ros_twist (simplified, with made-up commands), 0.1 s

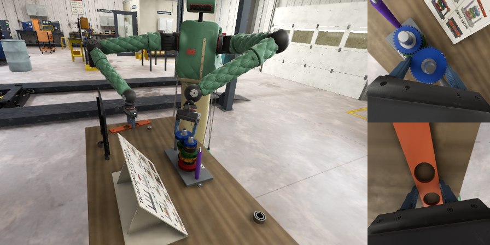R 560 -379 770, 0 0 -100, -67 -74 0, 53. L 861 31 918, 33 -10 -94, -29 -96 0, 83. Base. Camera 1712 137 1395, -89 -12 -43, -16 99 6

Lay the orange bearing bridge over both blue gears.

right_twist: {linear: {x: 0.000, y: 0.000, z: 0.000}, angular: {x: 0.00, y: 0.00, z: 0.00}}
right_gripper: {position: 0.041}
left_twist: {linear: {x: 0.000, y: 0.000, z: 0.000}, angular: {x: 0.00, y: 0.00, z: 0.00}}
left_gripper: {position: 0.098}
cmd_vel: {linear: {x: 0.000, y: 0.000}, angular: {z: 0.00}}
